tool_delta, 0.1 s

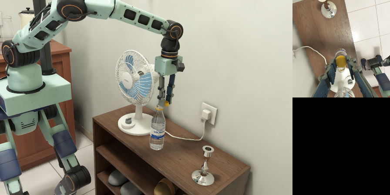R 103 474 984, 0 100 -1, -74 0 -67, 30. Camera 731, 2 43 90, 100 -5 0

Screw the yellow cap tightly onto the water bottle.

R463493500500499499470
